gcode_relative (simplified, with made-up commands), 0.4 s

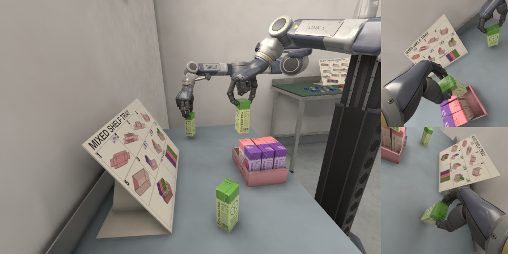R 563 -398 1019, 0 1 -100, 70 72 1, 43, tips 15 15 124, 24 73 126, 6 73 126, -10 40 60, -21 40 54. L 480 -79 1134, 0 0 -100, -95 31 0, 34, tips 15 -21 124, 24 -70 125, 6 -71 125, -11 -43 56, -22 -41 51. Base. Camera 877 426 1293, -34 -87 -37, -92 39 -7

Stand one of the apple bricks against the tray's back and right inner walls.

T1 G91 G1 X-28.2 Y58.3 Z56.5 A-0.5 B-0.1 C11.2 S27.9
T1 M100 (ring) 0.1 1.0 -0.9
T1 M100 (little) -1.3 0.9 -2.7
T2 G91 G1 X-0.7 Y-0.9 Z0.5 A0.0 B0.0 C0.0 S19.5
